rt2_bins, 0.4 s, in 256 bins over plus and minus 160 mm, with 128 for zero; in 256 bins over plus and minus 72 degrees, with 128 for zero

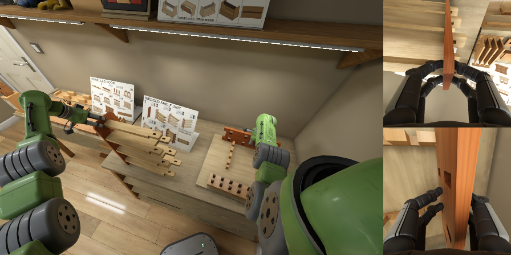R 528 -593 871, 19 -16 -97, 74 -63 24, 14, tips 19 -15 147, 18 15 148, -18 15 147, -18 -15 147. L 750 263 1110, 28 -48 -83, 62 75 -22, 9, tips 19 13 145, 18 -12 145, -18 -13 146, -18 12 146. Base. Head -18 48. Camera 105 -27 1652, 64 -21 -74, -31 -95 0

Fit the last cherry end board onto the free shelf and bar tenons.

0 128 128 128 128 128 128 255 128 148 116 128 100 108 128 100 109 128 155 108 128 128 128 128 128 128 255 128 128 128 128 128 128 128 128 128 128 128 128 128 128 128 128 128
